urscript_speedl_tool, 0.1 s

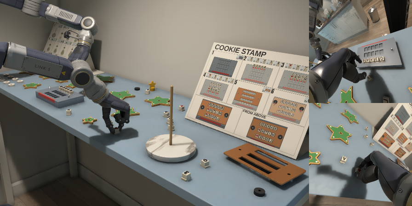R -126 454 1001, 0 100 1, 84 -1 54, 4, tips 15 32 124, 16 58 125, 7 44 72, -10 40 64, -21 40 58. L -338 387 1371, -1 100 0, 33 1 94, 21, tips 15 -22 124, 15 -72 125, 6 -43 73, -9 -40 65, -22 -40 58. Base. Camera 473, 0 34 94, 100 0 0

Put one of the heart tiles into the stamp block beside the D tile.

speedl(in_tool([0.002, 0.002, -0.028, 0.00, 0.00, 0.00]), a=5) # right
rq_move(255) # right
set_thumb([0.000, 0.000, 0.000]) # right
set_index([0.002, -0.013, -0.001]) # right
set_middle([0.000, 0.002, -0.022]) # right
set_ring([0.000, 0.001, -0.017]) # right
set_little([0.000, 0.000, 0.000]) # right
speedl(in_tool([-0.074, 0.082, 0.119, -0.07, -0.05, -1.20]), a=5) # left
rq_move(200) # left
set_thumb([0.000, 0.000, 0.000]) # left
set_index([0.000, 0.000, 0.000]) # left
set_middle([0.000, 0.000, 0.000]) # left
set_ring([0.000, 0.000, 0.000]) # left
set_little([0.000, 0.000, 0.000]) # left
set_base([0.000, 0.000, 0.00])
